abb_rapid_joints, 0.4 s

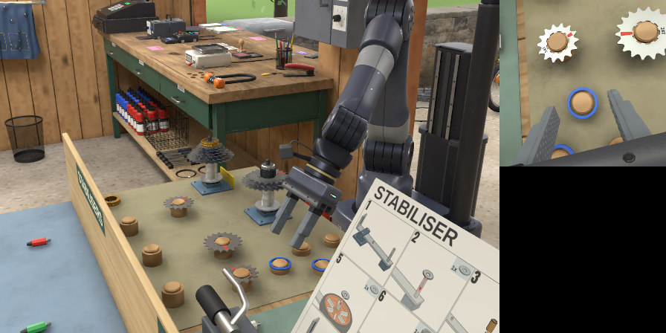R joints -37 23 92 -30 39 52, 512 253 949, 56 4 -83, 7 -100 0, 55. Torso joints 403. Base. Camera 987 1044 1457, -42 -83 -37, -89 45 -1
MoveAbsJ [-36.8,23.2,92.1,-29.7,38.7,51.9], vmax, fine, tool0;
g_MoveTo 55.0;
Set_torso [403.3];
Set_base [0.0,0.0,0.0];

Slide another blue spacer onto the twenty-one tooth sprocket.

MoveAbsJ [-36.6,25.2,92.4,-29.8,35.7,50.7], vmax, fine, tool0;
